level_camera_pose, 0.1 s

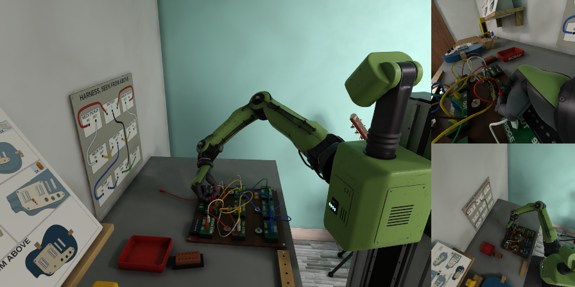R -23 582 857, 46 73 -51, -73 -2 -68, 0, tips 21 34 107, 19 53 108, 7 45 63, -10 43 56. Base. Camera 1412, -1 38 92, 100 2 0
R494645464546573449427498432000t500500500i500500500m500500500r500500500 B500500500

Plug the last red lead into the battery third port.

R494647464546573450427499432000t499524485i505480485
